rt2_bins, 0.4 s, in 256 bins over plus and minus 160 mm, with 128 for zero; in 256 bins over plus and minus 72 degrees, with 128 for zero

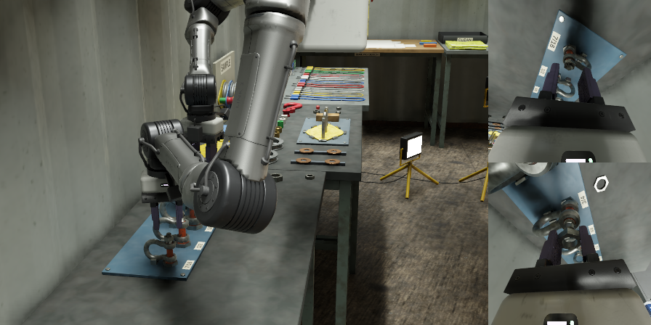R 293 -176 146, 0 0 -100, -98 22 0, 32. L 295 116 106, 0 0 -100, 96 29 0, 35. Base. Camera -77 1221 597, 18 -94 -31, -98 -18 -2

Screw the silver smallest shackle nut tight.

0 128 128 124 128 128 129 255 128 128 128 128 128 128 161 128 128 128
